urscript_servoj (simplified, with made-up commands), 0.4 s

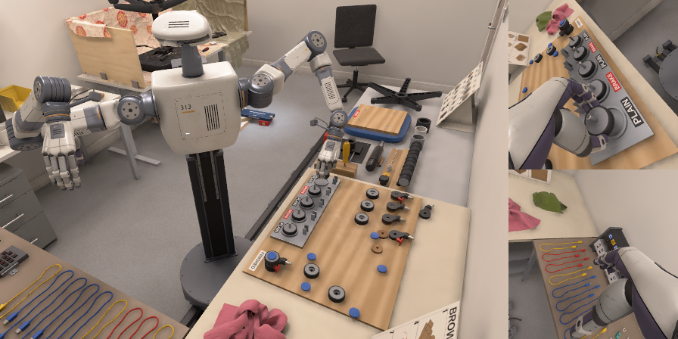R joints 26 86 18 130 91 -98 39, 379 -365 416, 0 0 -100, 100 0 0, 96, tips 15 -12 123, 21 106 124, 4 106 125, -13 107 122, -28 104 102. L joints 66 130 -118 122 137 -32 -99, 157 459 73, 0 0 -100, -72 69 0, 43, tips 15 -17 124, 24 -75 126, 6 -75 125, -10 -42 56, -22 -42 51. Torso joints 730. Base. Camera 1268 -71 959, -80 17 -58, 25 97 -5
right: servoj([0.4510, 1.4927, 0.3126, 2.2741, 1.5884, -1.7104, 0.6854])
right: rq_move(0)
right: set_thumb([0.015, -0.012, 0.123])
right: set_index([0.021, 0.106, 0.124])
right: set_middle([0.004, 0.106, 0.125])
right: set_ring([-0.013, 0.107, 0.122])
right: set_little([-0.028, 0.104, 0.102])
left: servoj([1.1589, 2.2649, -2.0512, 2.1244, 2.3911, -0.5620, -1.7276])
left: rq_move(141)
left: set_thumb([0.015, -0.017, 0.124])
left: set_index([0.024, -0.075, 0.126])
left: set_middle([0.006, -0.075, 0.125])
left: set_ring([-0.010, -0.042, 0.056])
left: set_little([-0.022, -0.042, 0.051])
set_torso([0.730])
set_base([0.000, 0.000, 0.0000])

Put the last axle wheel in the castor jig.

right: servoj([0.4503, 1.4862, 0.3163, 2.2740, 1.5857, -1.7163, 0.6835])
left: servoj([1.1810, 2.2496, -2.1030, 2.1228, 2.3842, -0.5326, -1.7437])
left: rq_move(180)
left: set_thumb([0.017, -0.034, 0.121])
left: set_index([0.022, -0.064, 0.124])
left: set_middle([0.006, -0.067, 0.123])
left: set_ring([-0.010, -0.043, 0.056])
left: set_little([-0.021, -0.041, 0.052])
set_base([0.000, 0.000, -0.0001])
